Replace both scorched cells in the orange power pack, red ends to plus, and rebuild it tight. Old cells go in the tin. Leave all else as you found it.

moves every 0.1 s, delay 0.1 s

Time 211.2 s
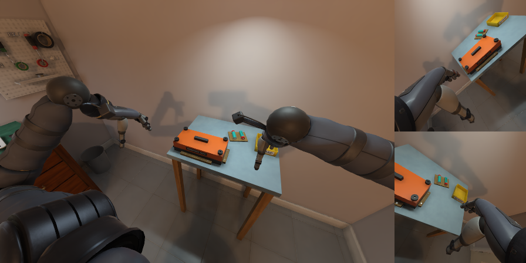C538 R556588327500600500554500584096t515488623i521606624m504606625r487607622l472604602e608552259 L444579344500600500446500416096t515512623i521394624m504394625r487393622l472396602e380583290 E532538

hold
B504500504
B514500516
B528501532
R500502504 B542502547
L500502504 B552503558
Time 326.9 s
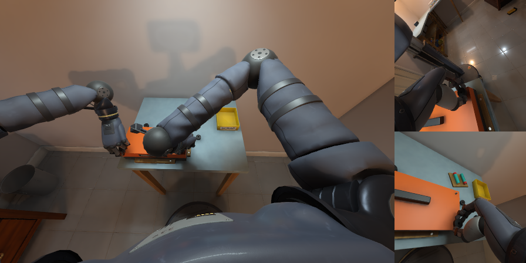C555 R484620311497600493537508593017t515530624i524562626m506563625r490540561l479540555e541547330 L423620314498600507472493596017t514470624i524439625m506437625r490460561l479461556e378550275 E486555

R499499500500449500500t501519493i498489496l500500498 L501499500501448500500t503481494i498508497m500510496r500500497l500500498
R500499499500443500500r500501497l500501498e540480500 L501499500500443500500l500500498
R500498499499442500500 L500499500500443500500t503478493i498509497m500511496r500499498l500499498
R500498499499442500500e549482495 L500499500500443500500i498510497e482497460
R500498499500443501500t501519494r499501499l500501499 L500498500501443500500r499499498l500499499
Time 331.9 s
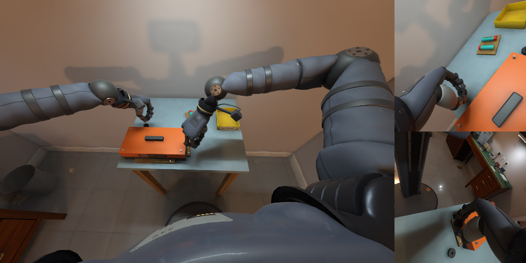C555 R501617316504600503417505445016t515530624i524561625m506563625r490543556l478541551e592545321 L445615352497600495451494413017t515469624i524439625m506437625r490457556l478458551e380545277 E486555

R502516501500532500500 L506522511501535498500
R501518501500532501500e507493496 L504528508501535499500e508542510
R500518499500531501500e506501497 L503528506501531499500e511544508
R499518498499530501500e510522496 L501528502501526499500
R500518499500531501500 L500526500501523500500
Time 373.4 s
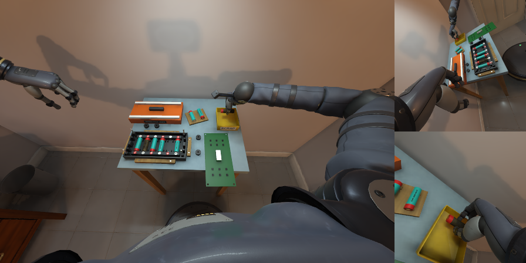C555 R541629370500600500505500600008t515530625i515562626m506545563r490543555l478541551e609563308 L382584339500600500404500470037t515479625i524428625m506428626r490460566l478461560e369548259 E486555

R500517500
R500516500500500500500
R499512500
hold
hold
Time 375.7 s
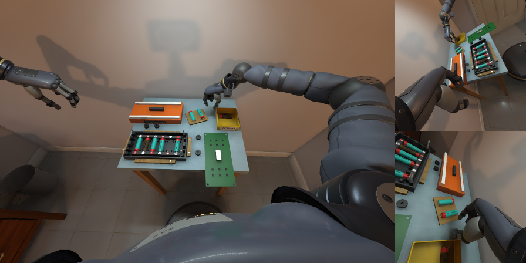C555 R516620374501600500405501531014t515526624i515567626m507543573r490540566l478539559e595562318 L382584339500600500404500470037t515479625i524428625m506428626r490460566l478461560e368548260 E486555

R475514501500457501500e452528518
R484521501501462501500
R493518500501475500500
R498508499500489500500
hold
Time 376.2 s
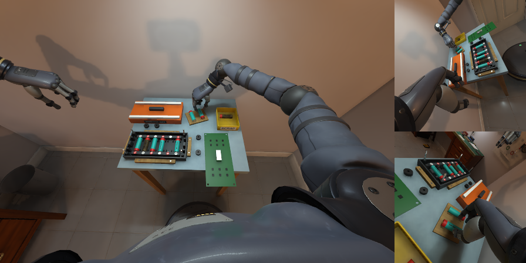C555 R506627374500600499405500468014t515526624i515567626m507543574r490540566l478539560e577571325 L382584339500600500404500470037t515479625i524428625m506428626r490460566l478461560e369548259 E486555

hold
R501507501501502499500t500499500i500501500
R502516502
R501521502
R500520501t500499500
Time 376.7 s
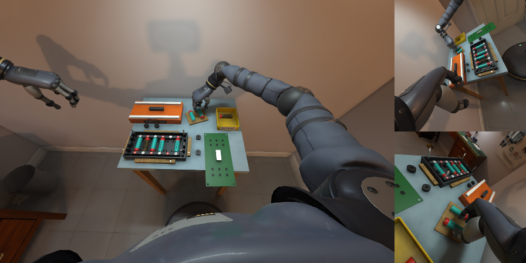C555 R506632375501600500405501469015t515525625i515568626m507543574r490540566l478539560e576574325 L382584339500600500404500470037t515479625i524428625m506428626r490460566l478461560e369548259 E486555

R500513500
hold
hold
hold
Rt500505500i500495500
Rt500506500i500494500
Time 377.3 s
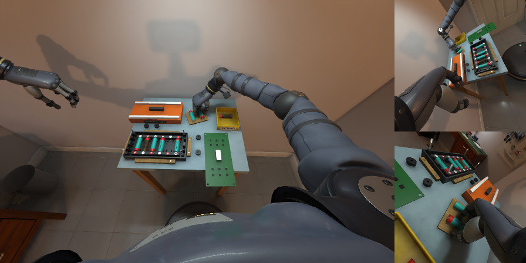C555 R506636375500600500405500469016t515525625i515568626m507543574r490540566l478539560e575575324 L382584339500600500404500470037t515479625i524428625m506428626r490460566l478461560e369548259 E486555

Ri500493500
Rt500505500i500493500
Rt500501499i500497499
Rt501506498i501493497m500500499r500500499l501500499
Rt501510497i502490496m500500497r500500497l501500497
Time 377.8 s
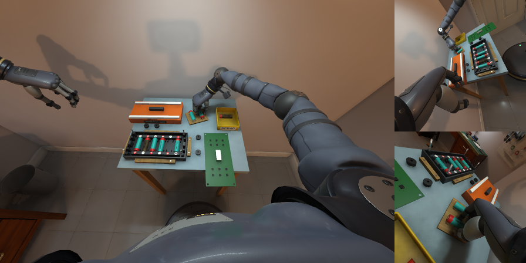C555 R506636375501600500405501469009t515529625i515562626m507543574r490540566l478539560e575575324 L382584339500600500404500470037t515479625i524428625m506428626r490460566l478461560e369548260 E486555

hold
Ri501492498m500500497r500500497l501500497
Rm500500497r500500497
Rm500500497r500500497l501500498
Rm500500497r500500497l500500498
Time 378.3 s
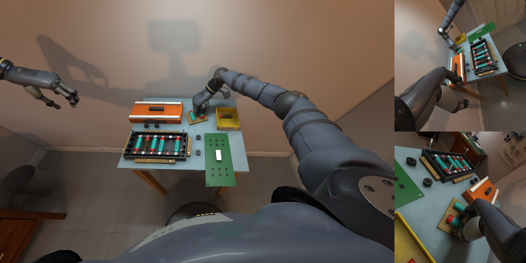C555 R506636375501600500405501469007t515530624i515561625m507544569r490540562l479539555e575575324 L382584339500600500404500470037t515479625i524428625m506428626r490460566l478461560e369548259 E486555

hold
R500498500m500500497r500501497l500500498
R500491500
R500481500501501500500m500500497l500501498
R499467498501502500500m500501498r499501499e512484500
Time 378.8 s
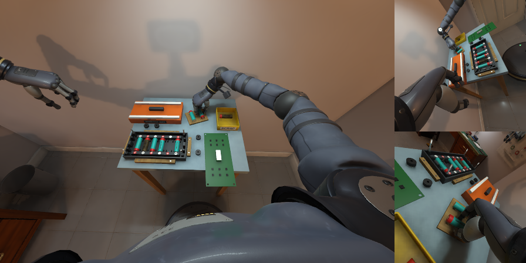C555 R506634375500600500405501469007t515530624i515561626m507544565r491541558l479539552e576574324 L382584339500600500404500470037t515479625i524428625m506428626r490460566l478461560e369548259 E486555

R496458493502504501500e516479501
R485462479503506501500
R474473465503508501500m500500499r500501499l500501499
R467486456503508501500
R465495452503508501500
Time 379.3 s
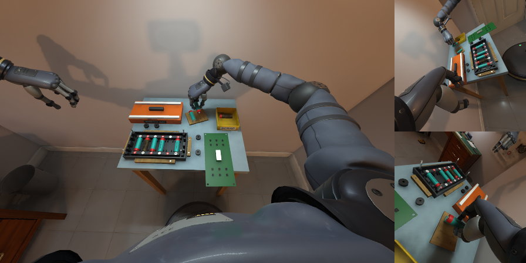C555 R498616365500600506402501479008t515530624i515561626m507545563r490542557l478541551e584566323 L382584339500600500404500470037t515479625i524428625m506428626r490460566l478461560e368548260 E486555

R464499451503508501500e500495501
R463499451503508501500e493494504
R463499451503507501500e486497506
R464502452503508501500e479502507
R467513456504508501500e476510506
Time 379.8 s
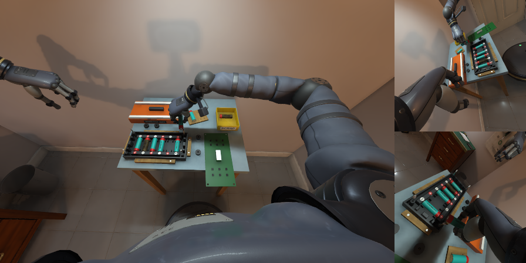C555 R478616339500599512400501493008t515530624i515561626m507545563r490542556l478541551e579565326 L382584339500600500404500470037t515479625i524428625m506428626r490460566l478461560e368548260 E486555

R472525463504508501500e473517504
R483531478502507501500
R494530491501505500500
R500519499501502500500
R501507500
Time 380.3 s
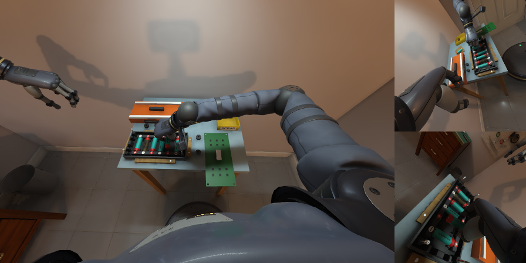C555 R468629326501599517400500505008t515530624i515561626m507545563r490542556l478541551e571574326 L382584339500600500404500470037t515479625i524428625m506428626r490460566l478461560e369548259 E486555

hold
hold
R499504499
R499508499500499500500
R500509499
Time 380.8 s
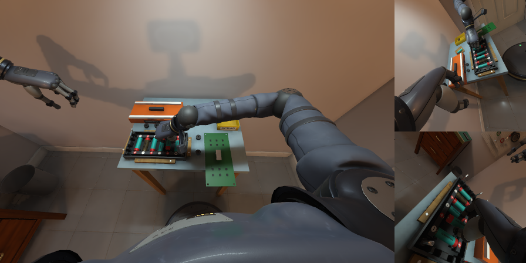C555 R468631326501598517400500505008t515530624i515561626m507545563r490542556l478541551e570575326 L382584339500600500404500470037t515479625i524428625m506428626r490460566l478461560e369548259 E486555

R500508499
R500505498
R500502497
R500502498496500500500
R500503500491500500500
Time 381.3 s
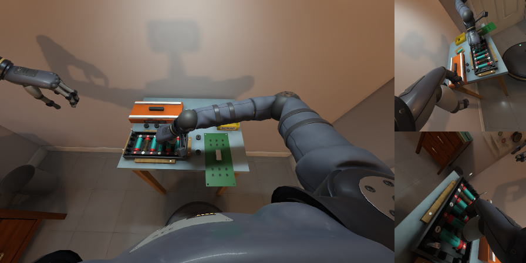C555 R467634325501599517400500504008t515530624i515561626m507545563r490542556l478541551e570577325 L382584339500600500404500470037t515479625i524428625m506428626r490460566l478461560e369548259 E486555

R500504502489500500500
R500504502490500501500
R500503502493500501500
hold
R500501501499500500500
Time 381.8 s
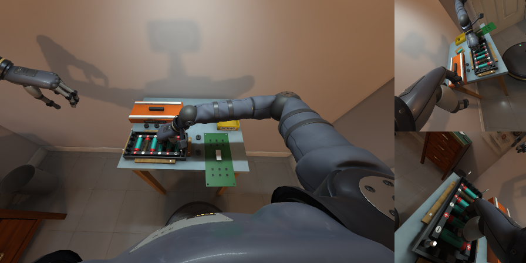C555 R467636325500600501400500504008t515530624i515561626m507545563r490542556l478541551e571577325 L382584339500600500404500470037t515479625i524428625m506428626r490460566l478461560e368548259 E486555

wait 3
Rt500504499i501496499
R500499500t500499500i500499500
Rt500498500i500502500
Rt500498500i499503500
R501497500t500497500i499504500
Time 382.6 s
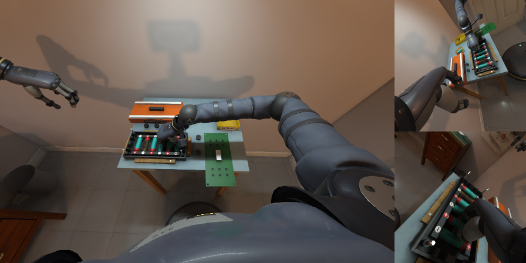C555 R467636326500600500400500504010t515528624i515562626m507545563r490542556l478541551e571577325 L382584339500600500404500470037t515479625i524428625m506428626r490460566l478461560e369548259 E486555

R501494500
R500486500t500496500i500503500
R497479500
R481480500t501500500i500502500m500499504r500499502l500499502
R463487500t500501500m500499506r500499506l500498505e463492508
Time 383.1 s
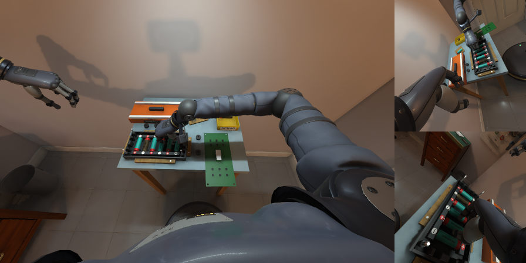C555 R464629326500600500400500504016t515525624i515567626m507544564r490542557l478541551e568574327 L382584339500600500404500470037t515479625i524428625m506428626r490460566l478461560e368548260 E486555

R451494501m499500507r500499506
R449499501t500501500m499500504r500499503
R457501501500501500500r500500502l501500502
R470502501m500500502r500500502
R485502500m500500502r500500502l501500502
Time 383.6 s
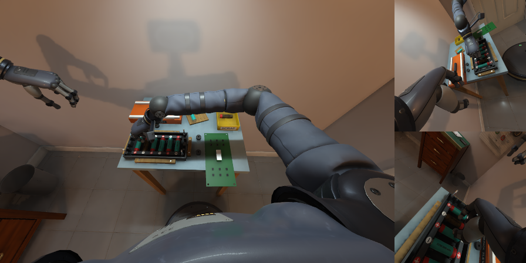C555 R441628327500600500400500505015t515526624i515568626m506543570r490540563l479539557e545573328 L382584339500600500404500470037t515479625i524428625m506428626r490460566l478461560e369548259 E486555

R495501500m500500502r500500502l500500502
Rm500500502r500500502
Rm500500502l500500502
R501501500t500502500i500497499m500500502
R501507500t500508498i501490497m500500501l501500500
R501514500t500502500i500497500l501500500
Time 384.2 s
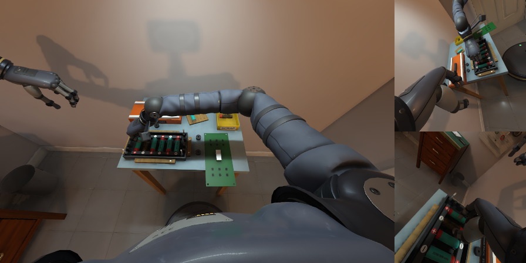C555 R440628327500600500400500505012t515527624i515567625m506543574r490540566l479539560e544574327 L382584339500600500404500470037t515479625i524428625m506428626r490460566l478461560e369548260 E486555

R500519500t501509498i502491498m500500499r500500499l500500499
R500519500t502521493i503480493m500500497r500500497l500500498
R500512500t500497501i499503501m500501501r500500501l500500501
Rt500494502i499508502l500500501
Rt500493502i499509502m500500502r500500502
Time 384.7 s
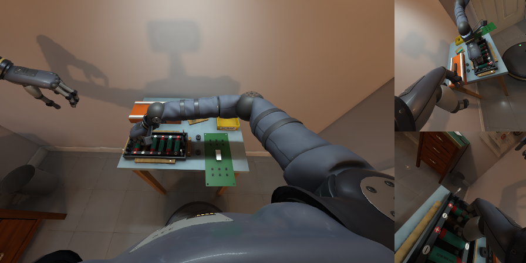C555 R439635327499600500400499505005t515532623i516561625m506543573r490540565l479539559e543578327 L382584339500600500404500470037t515479625i524428625m506428626r490460566l478461560e368548260 E486555

Rt500495501
Ri499504501
Rt499504500i499499501
Rt499505500i500496500
Rt500505500i501494500
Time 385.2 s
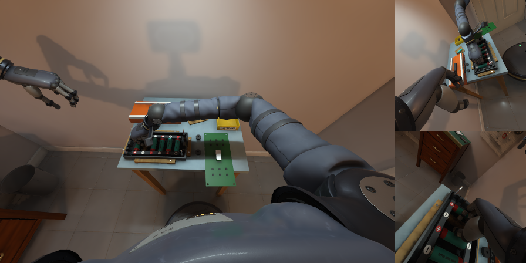C555 R440636327500600500400500505009t515530625i515564626m506543574r490540566l479539559e543578326 L382584339500600500404500470037t515479625i524428625m506428626r490460566l478461560e368548260 E486555

Rt501503499i501495499
Rt501507497i501492497m500500498r500500498l500500499
Rt501510497i501490497m500500497r500500497l501500497
Rm500500497r500500497
R500500500m500500497r500500497l501501497
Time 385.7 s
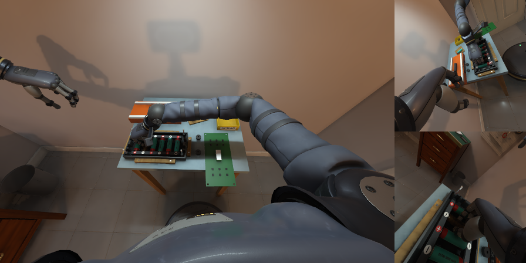C555 R440636327500600500400500505007t515531624i515562626m507543571r490540563l479539557e543578326 L382584339500600500404500470037t515479625i524428625m506428626r490460566l478461560e369548259 E486555

Rm500500497r500500497
Rm500500497r500500497l500500498
Rm500500497r500500497l500500498
R500499500
R500493500m500500497r500501497l500501498
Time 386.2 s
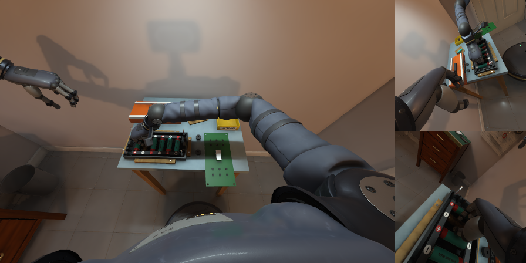C555 R440636327500600500400500505007t515531624i515562626m507544567r491540559l479540554e543578326 L382584339500600500404500470037t515479625i524428625m506428626r490460566l478461560e369548260 E486555

R500486500e500490503
R500482500m500500497l500501498e500487504
R501479500500501500500m500501498r499501499
R504468502500507500500
R511458504500514500500
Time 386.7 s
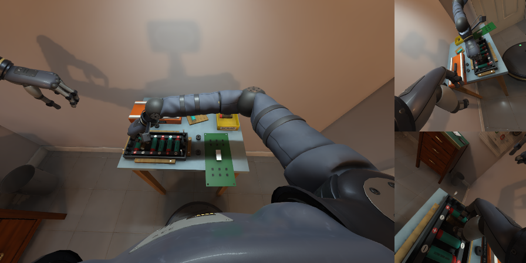C555 R441625327500600500400500509007t515531624i515562626m507545563r490542557l478541551e545572328 L382584339500600500404500470037t515479625i524428625m506428626r490460566l478461560e369548259 E486555

R531464511500520500500r500501499l500501500
R550477517500525500500
R562490521500526500500e555493499
R564496522500525500500e556496494
R564500523499525499500e555498490
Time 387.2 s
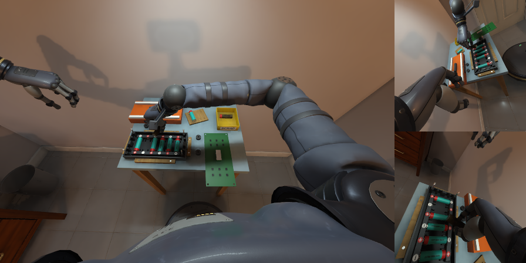C555 R466615336499600501413499550007t515531624i515562626m507545563r490542556l478542551e568567328 L382584339500600500404500470037t515479625i524428625m506428626r490460566l478461560e368548259 E486555

R563501522499525499500e552497487
R563501522500525499500
R564500522500525499500
R564501522500525499500
R564501522500525500500
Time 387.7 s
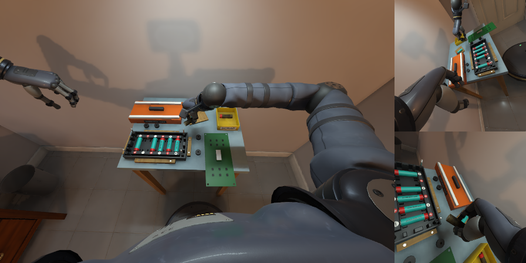C555 R501614347500600500446500584007t515531624i515562626m507545563r490542556l478542551e595565318 L382584339500600500404500470037t515479625i524428625m506428626r490460566l478461560e368548259 E486555

R564500522500525500500e539492474
R563501522499524499500e536490474
R562504522500525499500e530493475
R558510521500525499500
R541520515500521499500
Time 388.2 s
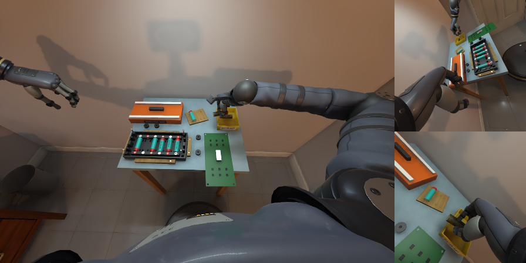C555 R535617358500600500490500599007t515531624i515562626m507545563r490542556l478542551e613563304 L382584339500600500404500470037t515479625i524428625m506428626r490460566l478461560e368548260 E486555

R522528508500516500500
R508521503500509500500
hold
R499500499
hold
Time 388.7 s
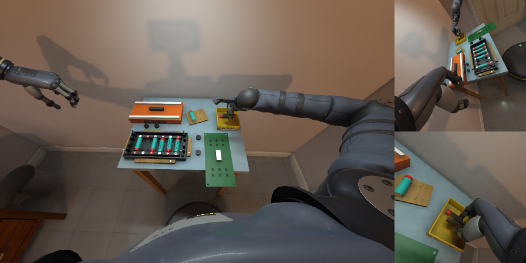C555 R541625360500600500505500600007t515531624i515562626m507545563r490542556l478542551e614565302 L382584339500600500404500470037t515479625i524428625m506428626r490460566l478461560e369548259 E486555

hold
hold
R499511502
R499521504500499499500
R500522503
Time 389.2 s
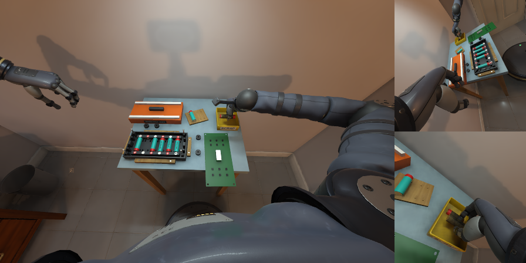C555 R541629361500600500505500600007t515531624i515562626m507545563r490542556l478542551e613567303 L382584339500600500404500470037t515479625i524428625m506428626r490460566l478461560e369548260 E486555

R500517502
R500515500
R500514499
R500509499
hold
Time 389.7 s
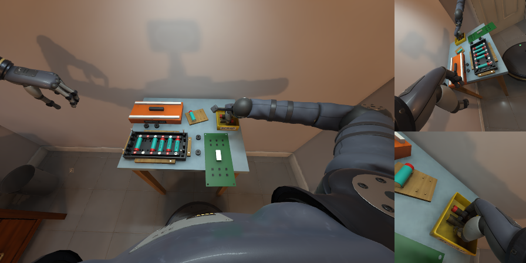C555 R541637361501600500504500600007t515531624i515562626m507545563r490542556l478542551e611571303 L382584339500600500404500470037t515479625i524428625m506428626r490460566l478461560e369548259 E486555

hold
hold
R500499500t500505499i501495499
Rt500499500i500499500
Rt500499500i500501500
R500499500t500497500i499503500
